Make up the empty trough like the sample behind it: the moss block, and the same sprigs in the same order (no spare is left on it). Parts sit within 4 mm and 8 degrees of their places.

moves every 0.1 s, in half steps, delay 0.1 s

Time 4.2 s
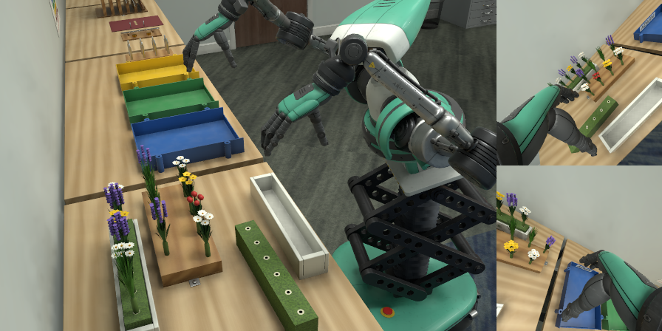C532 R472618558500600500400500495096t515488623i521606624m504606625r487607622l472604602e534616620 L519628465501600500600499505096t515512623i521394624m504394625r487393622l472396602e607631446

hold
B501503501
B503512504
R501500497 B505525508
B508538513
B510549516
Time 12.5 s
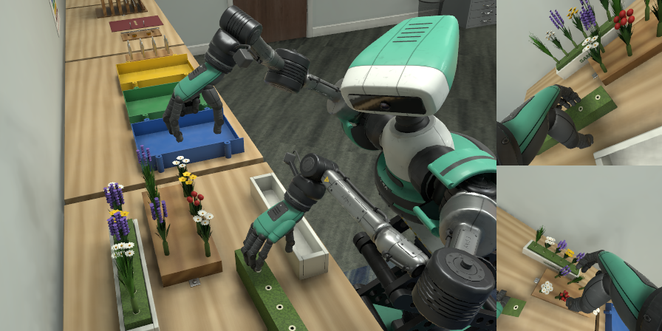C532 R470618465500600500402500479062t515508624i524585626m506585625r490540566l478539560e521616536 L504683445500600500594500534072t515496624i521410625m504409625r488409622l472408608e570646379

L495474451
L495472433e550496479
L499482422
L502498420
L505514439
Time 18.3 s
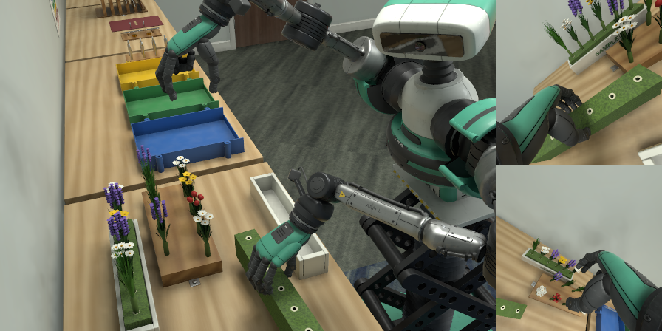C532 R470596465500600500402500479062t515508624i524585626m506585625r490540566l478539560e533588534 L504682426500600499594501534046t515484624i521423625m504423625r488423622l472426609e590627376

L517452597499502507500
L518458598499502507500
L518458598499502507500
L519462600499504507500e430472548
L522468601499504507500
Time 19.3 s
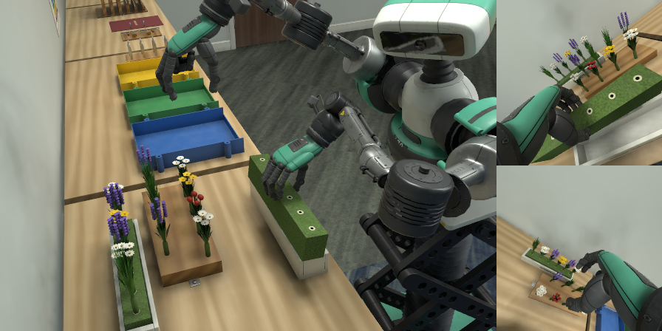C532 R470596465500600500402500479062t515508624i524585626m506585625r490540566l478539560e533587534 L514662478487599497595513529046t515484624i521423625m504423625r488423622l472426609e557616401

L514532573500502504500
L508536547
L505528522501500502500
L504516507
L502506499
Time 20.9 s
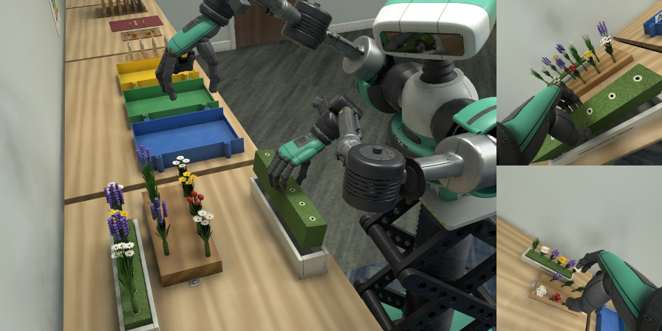C532 R470596465500600500402500479062t515508624i524585626m506585625r490540566l478539560e533587534 L517670494483598498594517529046t515484624i521423625m504423625r488423622l472426609e547618417

L500502500496502502500
L497508499496504504500
L497512499497504504500
L501514497
L502512495
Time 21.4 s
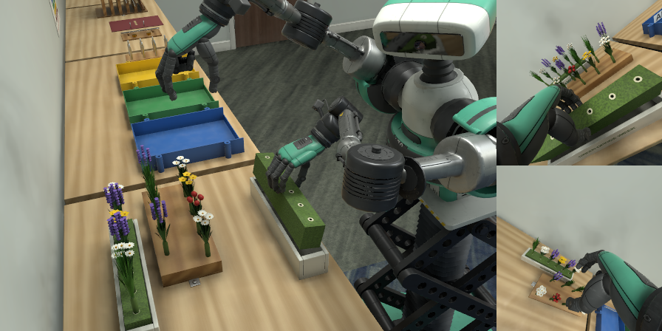C532 R470596465500600500402500479062t515508624i524585626m506585625r490540566l478538560e533587534 L517672494481598496595519526046t515484624i521423625m504423625r487424621l472426609e547619417

L504508494497500499500
L504506498495500498500
L504506503495500498500
L504506504496500497500
L504504504499500494500
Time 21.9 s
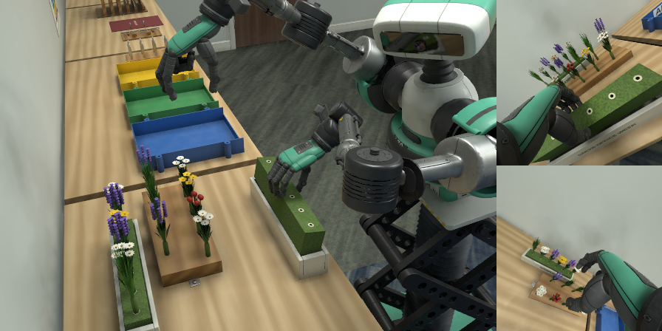C532 R470596465500600500402500479062t515508624i524585626m506585625r490540566l478538560e533587534 L517675493482598494595519526046t515484624i521423625m504423625r487424621l472426609e546620418

L496506502504500485500
L487512497506500477500
L485524496507500479500e505514484
L489534496505500484500e504514489
L495538498e500516496
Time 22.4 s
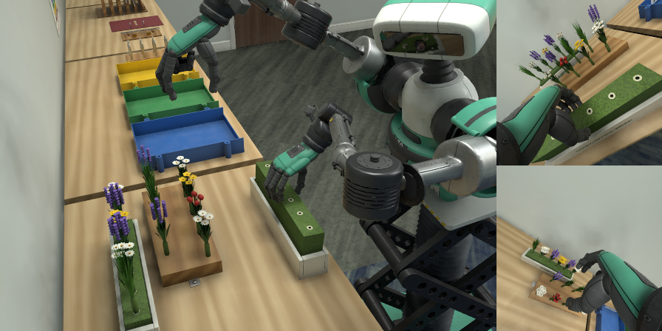C532 R470596465500600500402500479062t515508624i524585626m506585625r490540566l478538560e533587534 L516678493495600496596506526046t515484624i521423625m504423625r487424621l472426609e547622416

L497536499e499518498
L500528500e498514501
L500516500e500506500
hold
hold
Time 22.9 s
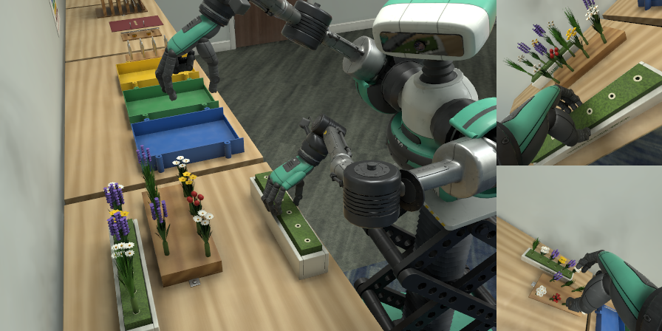C532 R470596465500600500402500479062t515508624i524585626m506585625r490540566l478539560e533588534 L515687493499600498597502526046t515484624i521423625m504423625r487424621l472426609e547626416

hold
hold
R490518507500498500500 Lt499490499i500505500m500503500r501501500
R477538516500496500500 Lt500497500i500502500m500501500r500501500
R457562526500492500500 Lt500501500i500499500m500499500r500499500l500499500
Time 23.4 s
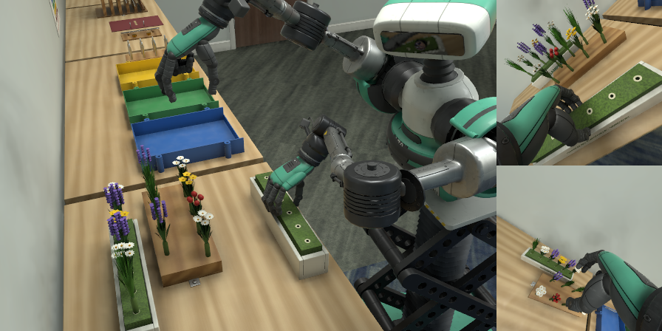C532 R468598466500600500402500478062t515508624i524585626m506585625r490540566l478539560e532588535 L515687493498600498597502526046t515484624i521423625m504423626r488423621l472426609e547626416

R445578532500490500500 Lt500501500l500498500
R437590536500488500500 Lt500502500i500498500m500498500r500498500l500497500
R438592538500486500500 L500494500t500502500i500498500m500498500r500497500l500497500
R438592538500484500500 L501476497500502500500t500506500i500494500m500495500r500494500l500493500
R437592536500482500500 L503454492500504500500t500509500i500491500m500491500r500490500l501487500
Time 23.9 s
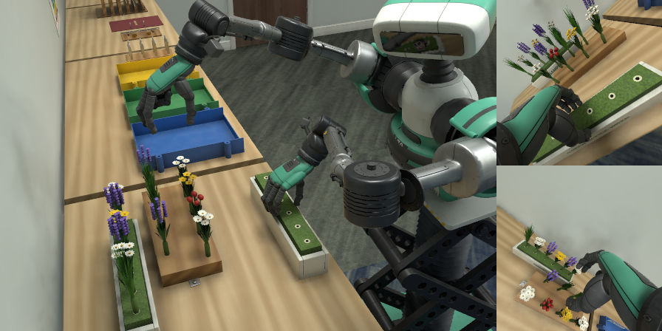C532 R456617474500600500405500470062t515508624i524585626m506585625r490540566l478538560e524599547 L515687493499600498597502526051t515486624i521420625m504420626r488421621l472424609e547626416

R438594533500480500500 L504438476500514500500i500493500l501490500
R442596531500480500500 L503430461500526500500
R449600528499480503500 L504436451502532499500
R457602522499482503500 L505448448502536499500e559480421
R471592514500488500500 L506462450500536500500e562488427
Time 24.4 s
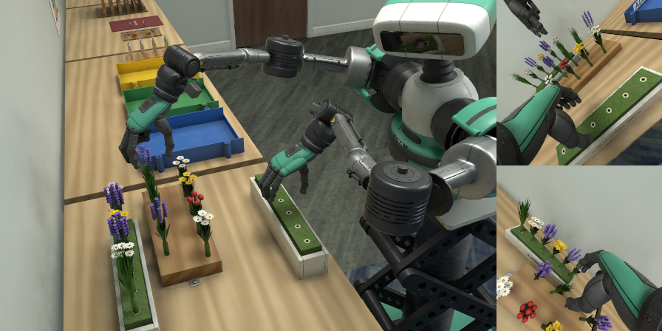C532 R440645483500600500412500452062t515508624i524585626m506585625r490541566l478539560e519612553 L516671485498600499600502508068t515495624i521412625m504412626r487411621l473412609e554620404

R485574510500494500500 L507468452499538498500e564496432
R495544503 L509472451499538498500e569500436
R501524502 L512478449500536500500e574504438
R502506499 L517480449500536500500
R500504500500500500500 L520482447500536500500
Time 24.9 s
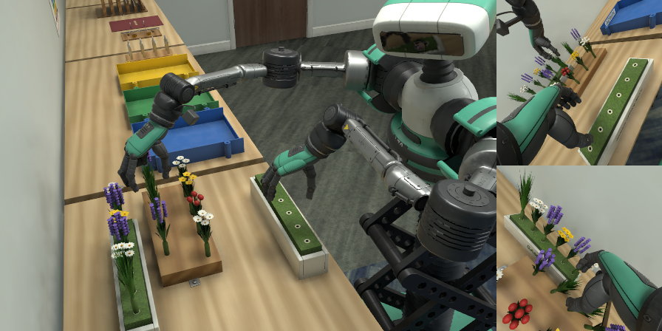C532 R437659484500600500414500448062t515508624i524585626m506585625r490541566l478538560e518621555 L518664472498600499597501475068t515495624i521412625m504412626r487411621l473412609e571619387

R500500500 L523482444500536500500
L527482442500538500500
L534482438499538498500
L539482436499538498500
L546482427499536498500
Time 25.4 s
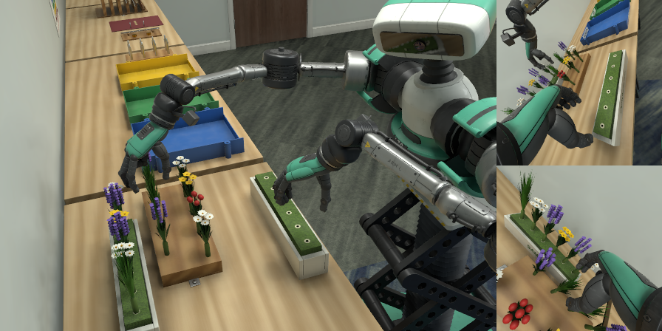C532 R437659484500600500415500448062t515508624i524585626m506585625r490541566l478538560e518621555 L524660459499600499585501447068t515495624i521412625m504412626r487411621l473412609e592622376

L553482422501536497500
L562480418499536498500
L565478416500536500500
L570478416499534498500
L571478415499530498500
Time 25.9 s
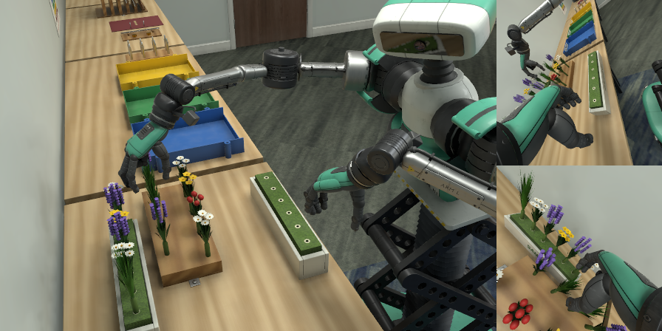C532 R437659484500600500414500448062t515508624i524585626m506585625r490541566l478538560e518621555 L539654437498600500562501422068t515495624i521412625m504412626r487411621l473412609e619625372

R500500500 L570478418498526496500e580514516
L567480424498522496500e564520517
L554484439498516496500e548514516
L541490457499512498500e533510512
L522496478e514504506
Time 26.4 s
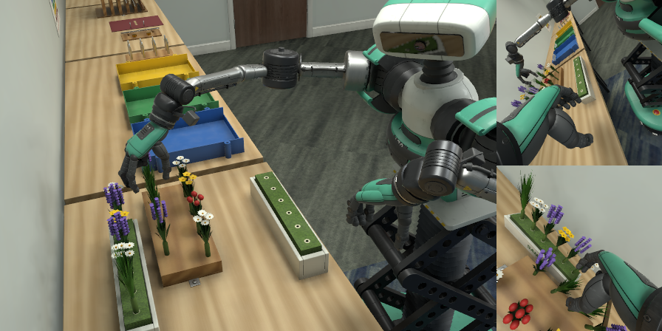C532 R437659484500600500414500448062t515508624i524585626m506585625r490541566l478539560e518621555 L555649418499600500546501411068t515495624i521412625m504412626r487411621l473412609e639629377

L507498492
hold
hold
hold
hold
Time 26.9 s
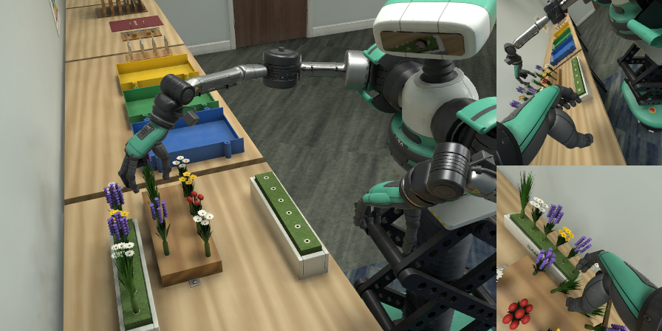C532 R437659484500600500414500448062t515508624i524585626m506585625r490541566l478539560e518621555 L557649417499600500544500410068t515495624i521412625m504412626r487411621l473412609e642630377

hold
hold
R500498500
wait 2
R505502502t500505500i500496500m500495500
R508504503
Rt500505500i500496500m500495500
R503500501t500504500i500495500m500495500
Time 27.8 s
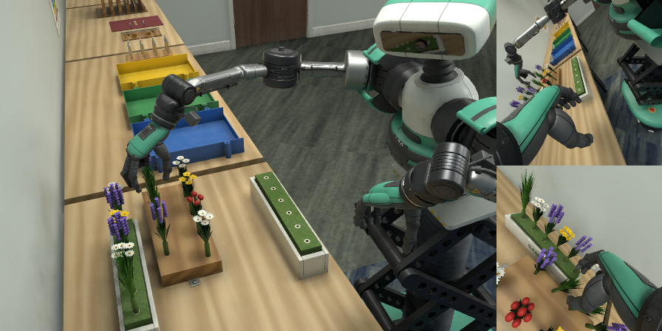C532 R438659485500600500414500448055t515512624i524582626m506581625r490541566l478539560e518621556 L557649416500600500544500410068t515495624i521412625m504412626r487411621l473412609e641630377

Rt500504500i500495500m500495500
Rt500504500i500495500m500495500
Rt500504500i500494500m500495500
Rt500504500i500494500m500495500
Rt500499500i500497500m500499500
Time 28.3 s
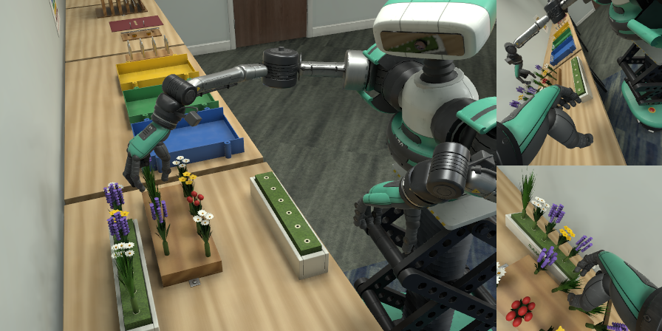C532 R438659485500600500414500448043t515516625i524575626m506574626r490541566l478538560e518621556 L557649416500600500544500410068t515495624i521412625m504412626r487411621l473412609e641630377

Rt500507499i500498499m500498499r500500499l500501499
Rt501514498i499495499m500495498r500500497l501501498
R500496500t501519496i499493498m500492497l501501497
R500480500t501517497i499492499r500500497
R502458499t501517497i499490498m500491498r500500497l501500498
R506436495m500491498r500500497l500500498
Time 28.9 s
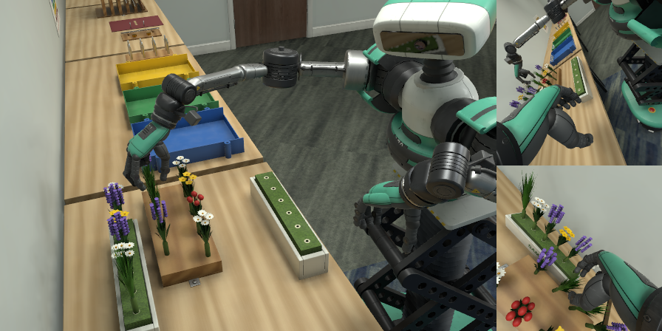C532 R438659485500600500414500448039t515519624i524574625m506573625r490541564l479540557e518620556 L557649416500600500544500410068t515495624i521412625m504412626r487411621l473412609e641630377

R514424488r500500497l500500498
R528414475r500500497l500500498
R543412465
R558414460r500501497l500501498
R568422461
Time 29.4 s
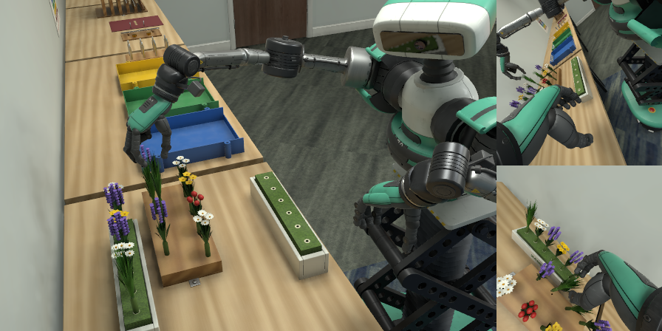C532 R443639480500600500414500448035t515521624i524571625m506571625r491540559l479540554e520612552 L557649417500600500544500410068t515495624i521412625m504412626r487411621l473412609e641630377

R580432462
R587440468r499501499l500501498
R595450475
R601460478
R605474483r500501499
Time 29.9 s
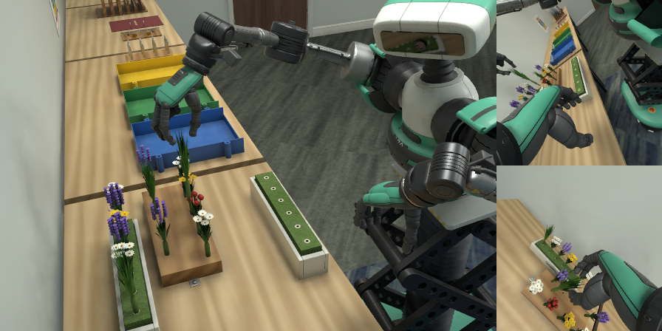C532 R463622471499600500414499448034t515522624i523571625m506570625r490542557l478541551e522603554 L557649416500600500544500410068t515495624i521412625m504412626r487411621l473412609e641630377

R607484486
R608496488
R609506490
R608516488t501516497i499491499m500492498
R607524486
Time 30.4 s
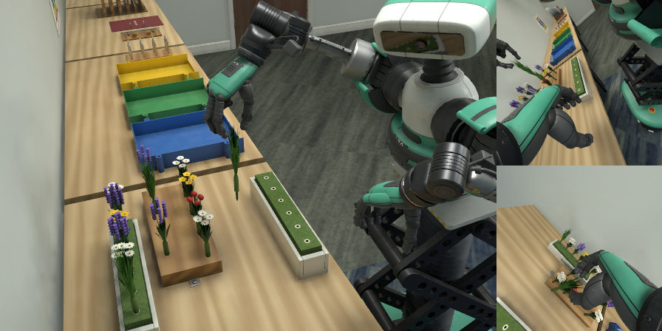C532 R491619467499600500414499448034t515522624i523571625m506570625r490543556l478542551e524598560 L557649416500600500544500410068t515495624i521412625m504412626r487411621l473412609e641630377

R605534481
R598544477
R591554472
R579562469
R555562472500500500500
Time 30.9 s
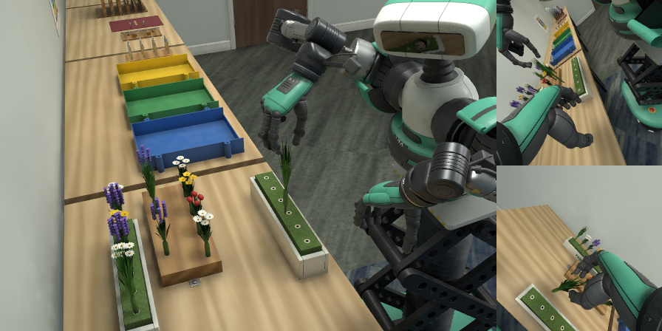C532 R517628462500600500414500448033t515522624i523570626m507569625r490543556l478542551e525598558 L557649417500600500544500410068t515495624i521412625m504412626r487411621l473412609e641630377

R533556481
R513538491
R504520498
R500508500
R500504500
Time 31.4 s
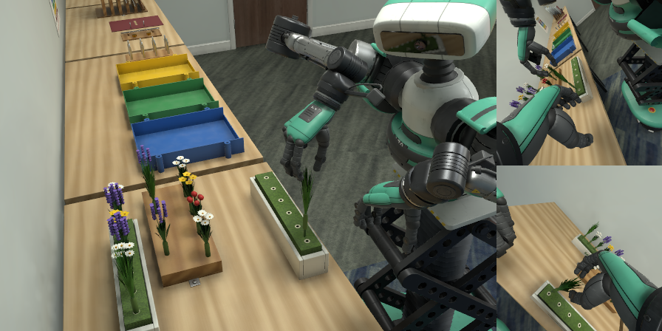C532 R525640458500600500414500448033t515522624i523570626m507569625r490543556l478542551e523600553 L557649416500600500544500410068t515495624i521412625m504412626r487411621l473412609e641630377

hold
hold
hold
R506504504
R511508504
R510508502
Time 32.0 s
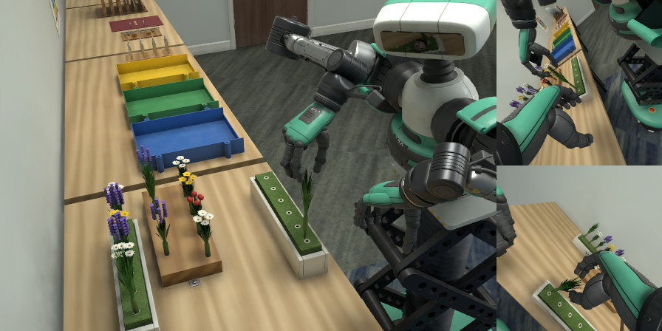C532 R525641458500600500414500448033t515522624i523570626m507569625r490543556l478542551e523600553 L557649416500600500544500410068t515495624i521412625m504412626r487411621l473412609e641630377

R504506500
R500510500
R498514501
R498520501
R498522501501500497500
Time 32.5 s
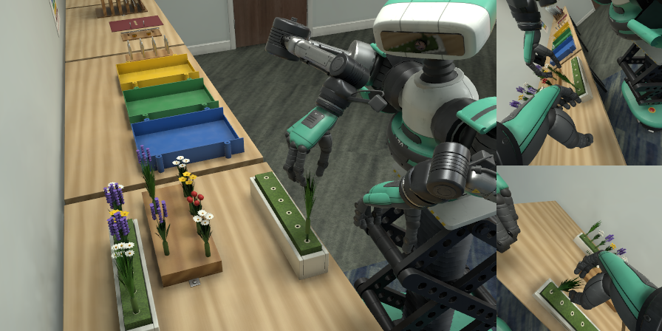C532 R526644458500600500414500448033t515522624i523570626m507569625r490543556l478542551e523601553 L557649416500600500544500410068t515495624i521412625m504412626r487411621l473412609e641630377

R496522500
R493520499500500496500
R494516501
R496510500
R498504501
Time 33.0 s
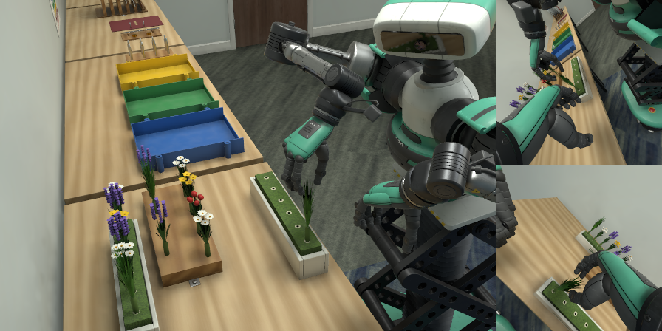C532 R525649458502600500415502448033t515522624i523570626m507569625r490543556l478542551e522604553 L557649416500600500544500410068t515495624i521412625m504412626r487411621l473412609e641630377

R500502500
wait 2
Rt501508498i500496499m499496499
R500502500t501500500i500500501m500499500
Rt500499500i500501500m500501500
Rt500499500i500502500m500502500
Rt500499500i500502499m500503500
R500498500t500498500i500503500m500503500
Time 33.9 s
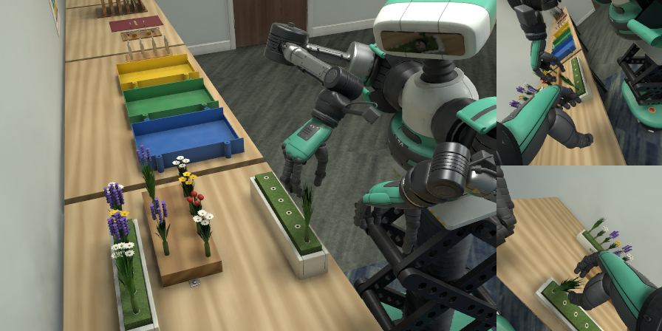C532 R525650458502600500415502448037t515520624i524572626m506571625r490543556l478542551e522604553 L557649417500600500544500410068t515495624i521412625m504412626r487411621l473412609e641630377

R500476500t500492500i500509500m500509500r500500503l500499503
R496452502t500488500i500512500m500512500r500499504
R483436506t500491500r500498507l501498506
R462436510t500496500l500499504
R431454514i500501500m500502500r500501503l500500502
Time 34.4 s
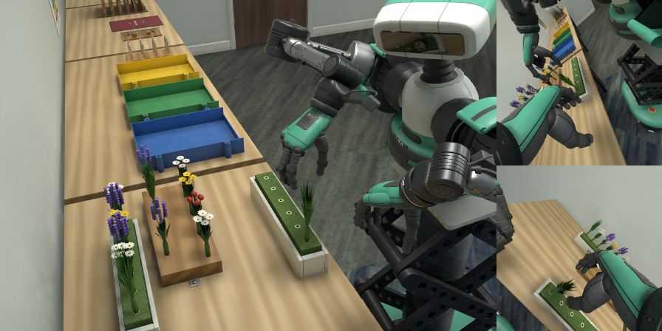C532 R524642458502600500415502448060t515509624i524584626m506583625r490541560l478540554e523602554 L557649416500600500544500410068t515495624i521412625m504412626r487411621l473412609e641630377

R407480515r500500502l500500502
R390508513r500500502
R386524510
R389538507499500503500r500499501l501500501
R392548503r500499501l501500501
